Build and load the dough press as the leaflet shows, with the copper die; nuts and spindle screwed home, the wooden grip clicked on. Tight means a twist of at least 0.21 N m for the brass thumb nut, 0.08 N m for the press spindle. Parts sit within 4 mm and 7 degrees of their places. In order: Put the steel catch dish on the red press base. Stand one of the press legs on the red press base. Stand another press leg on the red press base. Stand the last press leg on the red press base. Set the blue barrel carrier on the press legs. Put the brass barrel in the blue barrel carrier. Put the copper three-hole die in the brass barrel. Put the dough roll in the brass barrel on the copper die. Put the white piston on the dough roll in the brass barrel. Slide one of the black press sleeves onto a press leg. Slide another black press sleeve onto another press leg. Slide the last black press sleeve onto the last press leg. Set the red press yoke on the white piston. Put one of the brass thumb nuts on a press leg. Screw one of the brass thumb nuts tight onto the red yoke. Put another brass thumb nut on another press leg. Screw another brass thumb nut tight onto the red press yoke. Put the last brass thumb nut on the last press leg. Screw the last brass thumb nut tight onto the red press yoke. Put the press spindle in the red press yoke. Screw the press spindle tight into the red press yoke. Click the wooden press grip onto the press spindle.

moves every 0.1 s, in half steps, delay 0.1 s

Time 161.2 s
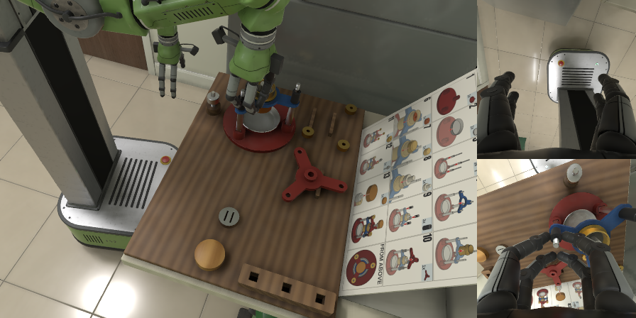C554 R514630380500600500554500584016t518484646i518516646m482508645r482493645e439585391 L457707480500600500489500401126t518574647i518426647m482426647r482574647e396605505

R504450496500498500500t500489500i500511500m500516501r500483501
R525424482500494500500t500491500i500509500m500516501r500484501
R548412466500490500500t500495500m500512501r500487501
R576428445500486500500
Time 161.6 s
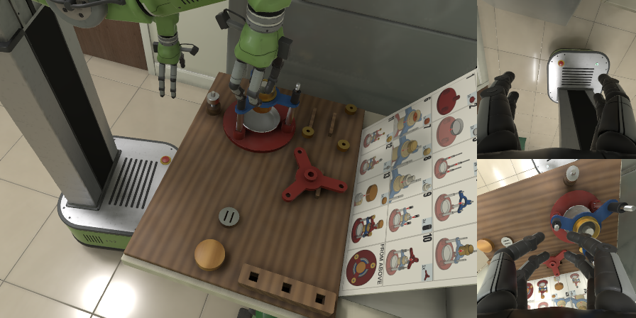C554 R517618378500600500551499586035t518474646i518525646m482522646r482478646e443579390 L457706480500600500489500401126t518574647i518426647m482426647r482574647e396605505

R597458431500482500500
R608496423499480499500
R606530424499480499500
R592566433499482499500
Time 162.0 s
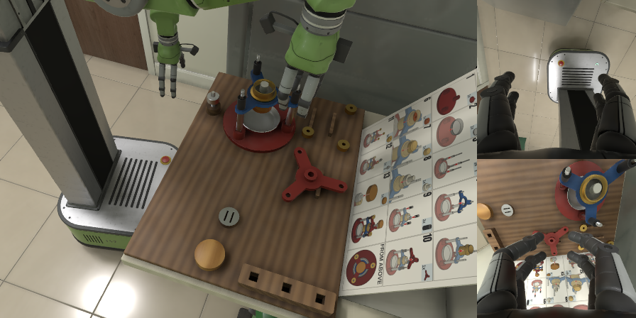C554 R537612363499600501540500592037t518473646i518526646m482526646r482474646e462568383 L457707480500600500489500401126t518574647i518426647m482426647r482574647e396605505

R575590446498484496500e561506470 Le500498500
R550612464498488493500
R529618478498494493500
R511600491
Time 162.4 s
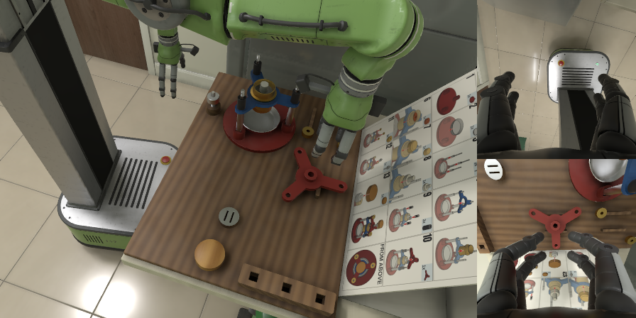C554 R551632353498600501530500595037t518473646i518526646m482526646r482474646e477568376 L457707480500600500489500401126t518574647i518426647m482426647r482574647e396605505

R504570498
R499538501
hold
hold
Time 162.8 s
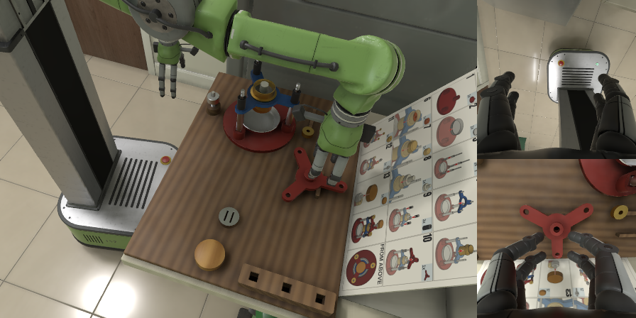C554 R552644352500600500530500595037t518473646i518526646m482526646r482474646e479572375 L457707480500600500489500401126t518574647i518426647m482426647r482574647e396605505

R497500503
hold
R499500501
R499512501
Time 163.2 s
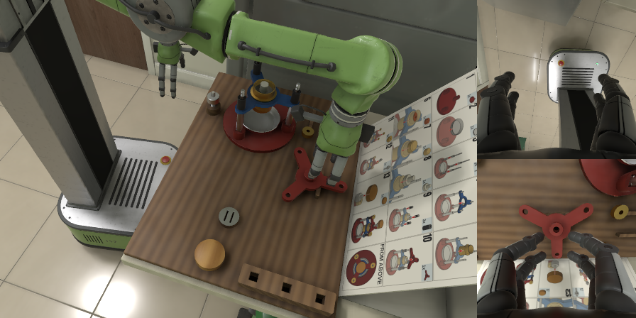C554 R552644352500600500530500595037t518473646i518526646m482526646r482474646e478573375 L457707480500600500489500401126t518574647i518426647m482426647r482574647e396605505

R499534501
R499548501
R499544501
R497528500
